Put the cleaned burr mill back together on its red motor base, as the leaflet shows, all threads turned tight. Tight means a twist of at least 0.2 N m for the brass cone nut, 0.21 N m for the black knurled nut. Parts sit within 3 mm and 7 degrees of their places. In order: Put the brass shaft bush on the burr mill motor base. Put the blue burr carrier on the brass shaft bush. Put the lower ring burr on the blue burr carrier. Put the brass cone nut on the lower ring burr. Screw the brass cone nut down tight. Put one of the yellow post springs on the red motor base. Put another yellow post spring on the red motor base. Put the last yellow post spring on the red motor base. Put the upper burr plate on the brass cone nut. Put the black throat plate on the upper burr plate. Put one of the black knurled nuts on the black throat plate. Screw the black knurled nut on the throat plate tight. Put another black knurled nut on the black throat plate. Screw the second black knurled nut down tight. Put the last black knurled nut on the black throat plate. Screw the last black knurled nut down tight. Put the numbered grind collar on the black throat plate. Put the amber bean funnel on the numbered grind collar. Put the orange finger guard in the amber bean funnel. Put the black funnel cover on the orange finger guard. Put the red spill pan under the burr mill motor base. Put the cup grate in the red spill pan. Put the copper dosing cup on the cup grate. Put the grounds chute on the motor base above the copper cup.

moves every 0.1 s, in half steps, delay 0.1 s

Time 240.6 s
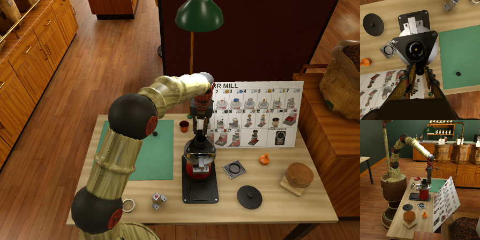C549 R517711422500600500402500517025e469600340

R498496501503506500500
R499496498501484502500
R500496497500452500500
R500496497500422500500
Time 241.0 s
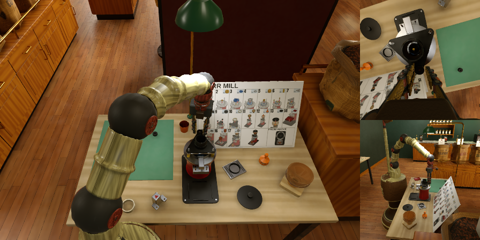C549 R517711423500600501402500521032e469600339

R499496496500404500500
R499496496500398500500
R499496496502394499500
R499496498502394499500
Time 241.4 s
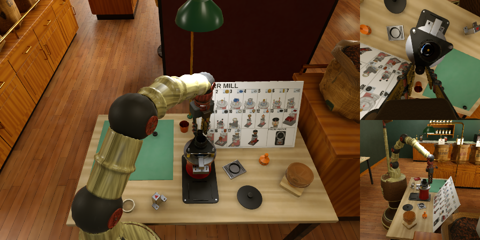C549 R517711423500600501414500449032e469600339

R500496497500394500500
R500496497500392500500
R500498497500392500500
R497496497500394500500
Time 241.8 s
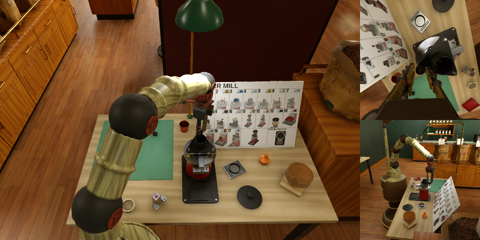C549 R517711423499600501476501403032e469600339

R497496497500394500500
R500496497502394499500
R500496497502394499500
R500496497502394499500
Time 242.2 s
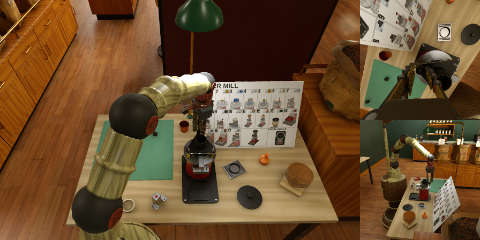C549 R517711423499600501551501414032e469600340

R499496498499392498500
R499496496499392498500
R499496498500394500500
R500496497500396500500
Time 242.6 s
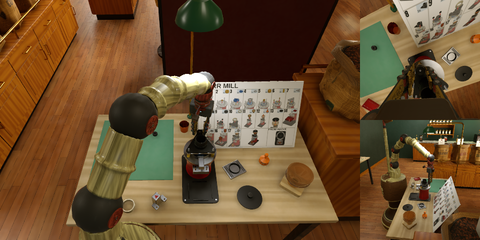C549 R517711423500600500594500467032e469600340

R500498497502400499500
R497498497502410499479
R497496497500438500500
R499496498500466500500
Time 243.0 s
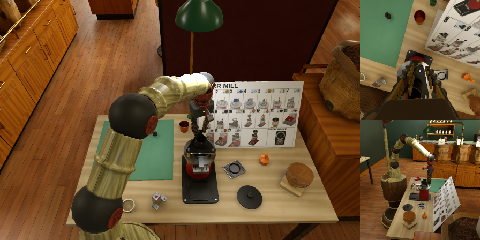C549 R517711423500600501593500538032e469600340

R500496497500486500500
hold
hold
hold
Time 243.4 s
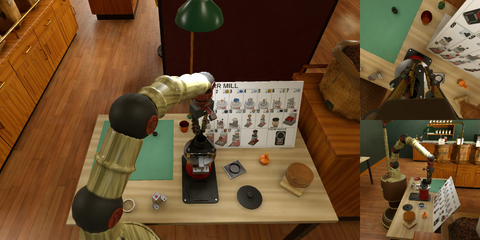C549 R517711423500600500585500552026e469600340

hold
hold
R499496496500508500500
R499496496500522500500
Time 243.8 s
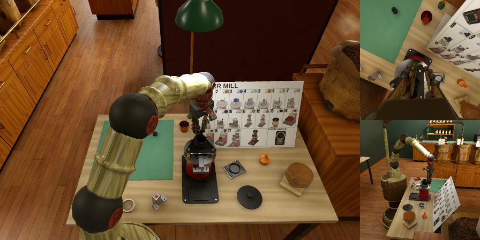C549 R517711423500600500586500551025e469600340

R499496496500550500500
R497496497500576500500
R497496497500594500500
R497496497500604500500
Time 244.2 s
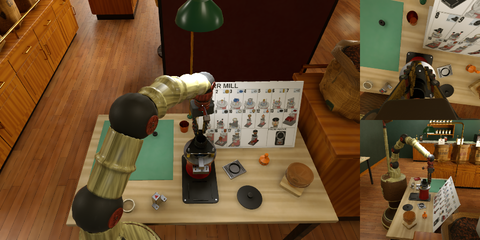C549 R517711423500600500599500512025e469600340

R497496497500608500500
R497496497501608502500
R497496497501608502500
R497496497501608502500
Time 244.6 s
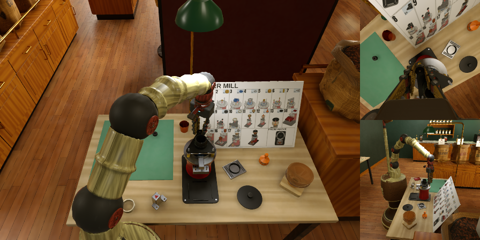C549 R517711423500600501579501439025e469600340

R496496498501608502500
R496496498501608502500
R496496498501608502500
R496496498501608502500
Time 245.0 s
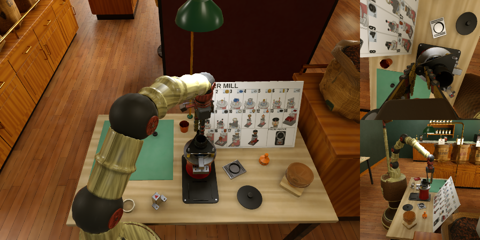C549 R517712423500600501522501403025e469600340

R497496500501608502500
R497496500501608502500
R497496500501610502500
R497496500501606502500
